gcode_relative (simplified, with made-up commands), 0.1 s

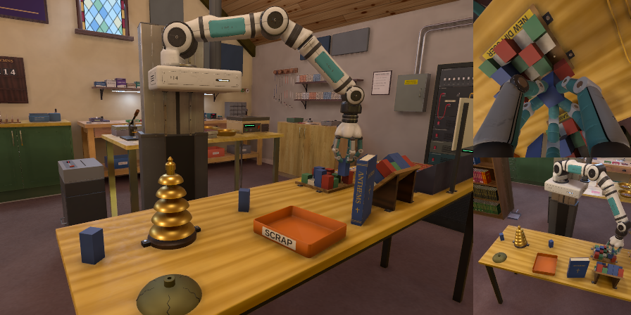R 347 599 835, -2 0 -100, 98 20 -2, 25, tips 0 -24 146, 21 -7 145, 8 17 145, -9 17 144, -20 -7 145. Camera 1189 -279 1055, -89 41 -19, 42 91 2

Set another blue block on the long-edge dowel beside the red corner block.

G91 G1 X-0.2 Y-0.2 Z-3.9 A0.0 B0.0 C0.0 S10.5
M100 (middle) 0.2 1.0 1.1
